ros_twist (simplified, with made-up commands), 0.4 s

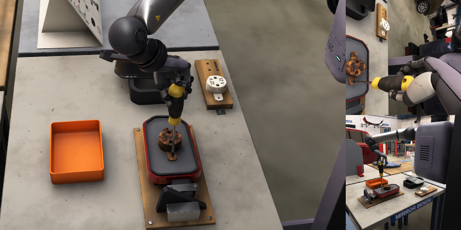R 459 11 230, -19 27 -95, -80 -60 -1, 26, tips 13 17 104, 21 55 105, 6 56 105, -8 36 46. Base. Camera 665 871 969, -17 -73 -67, -98 18 6

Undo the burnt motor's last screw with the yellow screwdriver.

twist: {linear: {x: 0.006, y: 0.005, z: 0.000}, angular: {x: -0.01, y: 0.00, z: 2.21}}
gripper: {position: 0.011}
thumb: {thumb_x: 0.000, thumb_y: 0.000, thumb_z: 0.000}
index: {index_x: 0.000, index_y: 0.000, index_z: 0.000}
middle: {middle_x: 0.000, middle_y: 0.000, middle_z: 0.000}
ring: {ring_x: 0.000, ring_y: 0.000, ring_z: 0.000}
cmd_vel: {linear: {x: 0.000, y: 0.000}, angular: {z: 0.000}}
